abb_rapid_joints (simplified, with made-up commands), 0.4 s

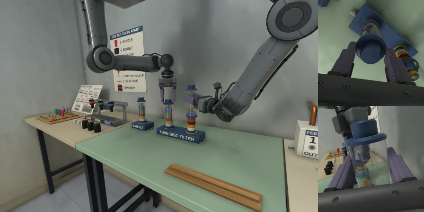R joints 11 33 -73 70 15 57 -149, 339 -40 1021, 33 92 19, 94 -34 1, 57. L joints -8 -4 -11 102 -52 -97 -89, 337 94 998, 0 0 -100, 47 -88 0, 53. Torso joints 701. Base. Camera -367 -381 1130, 78 60 -19, 60 -80 -4
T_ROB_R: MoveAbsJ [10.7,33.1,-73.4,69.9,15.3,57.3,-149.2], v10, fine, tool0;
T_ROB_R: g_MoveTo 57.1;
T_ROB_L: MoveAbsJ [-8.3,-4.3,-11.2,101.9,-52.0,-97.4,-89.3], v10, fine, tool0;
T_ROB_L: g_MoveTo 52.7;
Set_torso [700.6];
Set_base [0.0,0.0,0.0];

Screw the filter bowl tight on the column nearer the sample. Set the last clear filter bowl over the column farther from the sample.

T_ROB_R: MoveAbsJ [11.0,21.8,-71.8,48.2,15.4,68.3,-149.2], v300, fine, tool0;
T_ROB_R: g_MoveTo 47.2;
Set_base [0.1,0.0,0.0];
